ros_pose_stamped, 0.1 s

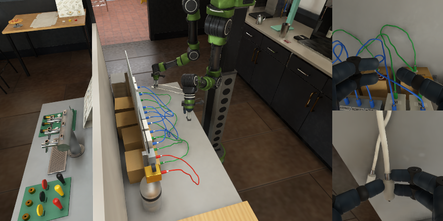R 338 -372 51, 8 -1 -100, 24 97 1, 7, tips 0 -12 126, 12 11 129, -12 14 130. L 310 417 351, 0 -18 -98, 20 96 -18, 23, tips 0 20 130, 12 -19 130, -12 -19 131. Base. Camera 658 1299 1229, -18 -73 -66, -97 26 -2
right_pose: {position: {x: 0.3378, y: -0.3719, z: 0.0509}, orientation: {x: 0.119, y: 0.992, z: -0.001, w: 0.041}}
right_gripper: {position: 0.0074}
right_thumb: {thumb_x: 0.0000, thumb_y: -0.0120, thumb_z: 0.1259}
right_index: {index_x: 0.0115, index_y: 0.0113, index_z: 0.1294}
right_middle: {middle_x: -0.0115, middle_y: 0.0138, middle_z: 0.1298}
left_pose: {position: {x: 0.3100, y: 0.4166, z: 0.3509}, orientation: {x: 0.100, y: 0.991, z: -0.090, w: 0.007}}
left_gripper: {position: 0.0225}
left_thumb: {thumb_x: 0.0000, thumb_y: 0.0204, thumb_z: 0.1297}
left_index: {index_x: 0.0115, index_y: -0.0192, index_z: 0.1304}
left_middle: {middle_x: -0.0115, middle_y: -0.0192, middle_z: 0.1305}
base: {forward: 0.0000, left: 0.0000, turn_left: 0.000}

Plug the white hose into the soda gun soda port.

right_pose: {position: {x: 0.2966, y: -0.3502, z: 0.0836}, orientation: {x: 0.111, y: 0.993, z: 0.005, w: 0.042}}
right_gripper: {position: 0.0000}
right_thumb: {thumb_x: 0.0000, thumb_y: 0.0028, thumb_z: 0.1157}
right_index: {index_x: 0.0115, index_y: -0.0015, index_z: 0.1222}
right_middle: {middle_x: -0.0115, middle_y: -0.0001, middle_z: 0.1221}
left_pose: {position: {x: 0.3094, y: 0.4168, z: 0.3509}, orientation: {x: 0.100, y: 0.991, z: -0.091, w: 0.008}}
left_gripper: {position: 0.0224}
left_thumb: {thumb_x: 0.0000, thumb_y: 0.0206, thumb_z: 0.1296}
left_index: {index_x: 0.0115, index_y: -0.0195, index_z: 0.1304}
left_middle: {middle_x: -0.0115, middle_y: -0.0190, middle_z: 0.1304}
base: {forward: 0.0000, left: 0.0001, turn_left: 0.000}
